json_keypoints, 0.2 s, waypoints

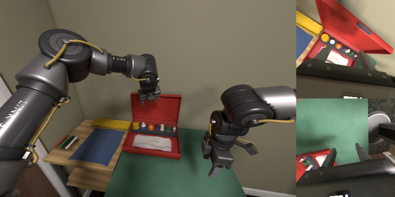R 448 -151 192, 2 1 -100, -100 -7 -2, 60. L 715 136 299, 59 7 -80, 36 -91 19, 84. Base. Camera 139 19 610, 87 20 -45, 22 -98 0
{"right": {"points": [445.5, -151.9, 311.6, 488.4, -148.2, 192.6, 408.3, -154.1, 190.6]}, "left": {"points": [643.2, 127.9, 395.2, 733.4, 88.6, 309.1, 695.8, 183.3, 289.0]}, "base": [0.0, 0.0, 0.000]}

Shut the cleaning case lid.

{"right": {"points": [438.5, -157.7, 313.6, 479.5, -154.3, 193.9, 399.4, -160.1, 193.3]}, "left": {"points": [696.7, 111.3, 433.0, 784.9, 66.3, 347.6, 775.5, 169.7, 346.5]}, "base": [0.0, 0.0, -0.001]}
